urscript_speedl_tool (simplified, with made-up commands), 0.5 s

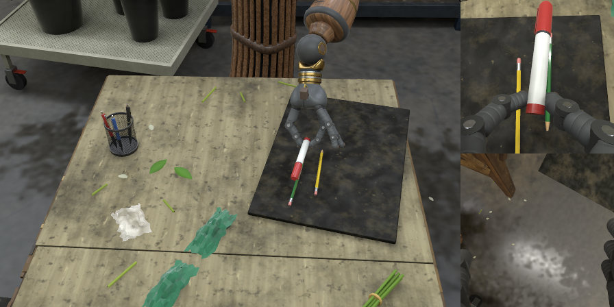R -685 818 1727, 6 93 -35, -92 -9 -38, 126, tips 0 -75 145, 23 74 147, 0 74 147, -23 74 147. L 157 936 1069, -9 77 -64, -94 14 30, 11, tips 0 14 144, 23 -78 145, 0 -14 146, -23 -87 141. Camera 1927, -3 67 74, 100 4 0

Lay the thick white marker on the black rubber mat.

right: speedl(in_tool([-0.008, 0.001, -0.002, 0.00, 0.00, 0.01]), a=5)
right: rq_move(0)
right: set_thumb([0.000, 0.000, 0.000])
right: set_index([0.000, 0.000, 0.000])
right: set_middle([0.000, 0.000, 0.000])
right: set_ring([0.000, 0.000, 0.000])
left: speedl(in_tool([-0.084, -0.129, 0.107, 0.00, 0.01, 0.00]), a=5)
left: rq_move(255)
left: set_thumb([0.000, 0.000, 0.000])
left: set_index([0.000, 0.000, 0.000])
left: set_middle([0.000, 0.000, 0.000])
left: set_ring([0.000, 0.000, 0.000])
